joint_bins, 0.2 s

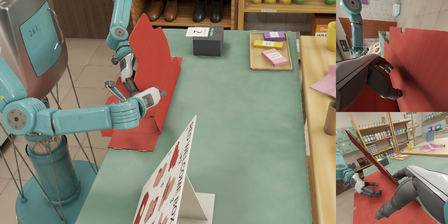R joints 41 23 -17 69 92 -85 -9, 493 -139 963, -52 67 -54, 79 61 1, 96, tips 15 -12 123, 22 107 124, 4 108 125. L joints 69 34 -106 108 -4 -31 20, 463 11 875, 71 -8 -70, 5 100 -7, 65, tips 11 -9 124, 20 -92 125, 4 -87 125. Torso joints 349. Base. Camera 835 -1095 1690, -21 76 -62, 98 20 -7

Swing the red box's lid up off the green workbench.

137 129 113 124 122 108 97 255 128 128 128 128 128 128 128 128 128 128 128 128 128 128 128 128 157 128 134 128 128 125 128 128 126 128 128 128 128 128
